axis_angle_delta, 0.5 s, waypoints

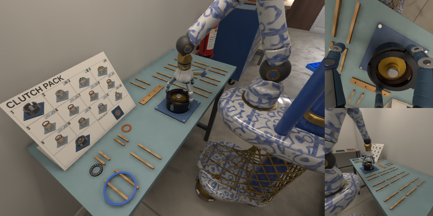R 388 170 70, -1 -8 -100, 5 100 -8, 142, tips 0 -88 143, 67 37 146, -70 40 145. Base. Camera 82 780 604, 42 -59 -69, -81 -58 0

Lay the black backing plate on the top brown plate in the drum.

position: 0.5 0.0 0.0; rotation: -0.04 -0.08 1.00 5.2; gripper: 13.2; index: -1.7 -0.3 0.4; middle: 1.3 -0.4 0.4
base: 0.0 0.0 0.0
